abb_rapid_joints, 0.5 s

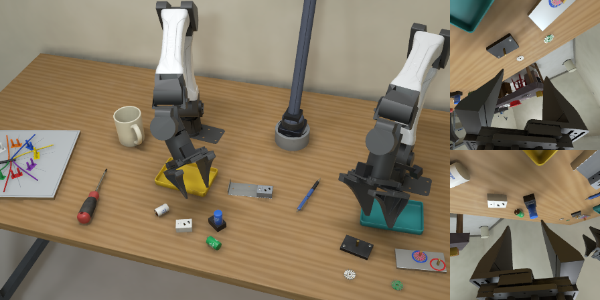R joints 19 -7 124 28 65 -27, 359 -138 91, 34 57 -75, -82 57 6, 57. L joints 7 -33 137 39 92 -39, 310 300 111, 60 -5 -80, 58 71 39, 75. Camera 1179 332 1054, -68 -32 -67, -39 92 -4
T_ROB_R: MoveAbsJ [19.4,-6.7,123.9,28.3,64.9,-26.9], vmax, fine, tool0;
T_ROB_R: g_MoveTo 57.1;
T_ROB_L: MoveAbsJ [7.5,-33.0,136.8,39.2,91.6,-38.6], vmax, fine, tool0;
T_ROB_L: g_MoveTo 75.0;

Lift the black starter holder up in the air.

T_ROB_R: MoveAbsJ [22.0,-1.7,126.9,23.6,65.9,-25.9], vmax, fine, tool0;
